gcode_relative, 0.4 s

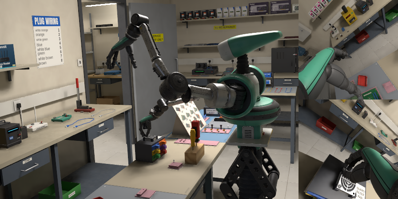R 622 -171 155, 8 3 -100, 99 -10 8, 5, tips 15 36 125, 24 57 126, 6 55 126, -10 40 63, -22 39 57. L 482 331 624, 0 0 -100, -100 1 0, 96, tips 15 12 123, 21 -106 124, 4 -106 125, -13 -107 122, -28 -104 102. Base. Camera -283 1816 763, 39 -90 -18, -92 -39 -6

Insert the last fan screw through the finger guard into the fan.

T1 G91 G1 X0.0 Y0.0 Z0.0 A0.0 B0.0 C0.0 S18.1
T1 M100 (thumb) -0.1 -4.8 -0.1
T1 M100 (index) 0.0 5.4 0.0
T1 M100 (middle) 0.0 7.3 0.0
T1 M100 (ring) 0.1 -0.1 2.5
T1 M100 (little) -0.2 0.0 1.6
